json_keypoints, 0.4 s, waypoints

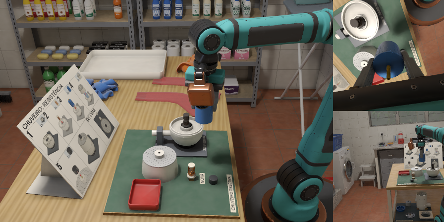R 459 100 239, 0 -1 -100, -96 29 0, 55. Camera 564 1036 805, 1 -85 -53, -100 1 -3
{"arm": {"points": [458.6, 100.5, 358.9, 494.7, 89.0, 239.0, 422.7, 110.5, 238.8]}}

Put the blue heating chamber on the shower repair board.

{"arm": {"points": [448.9, 120.2, 257.5, 458.6, 89.2, 137.5, 440.0, 151.9, 137.6]}}
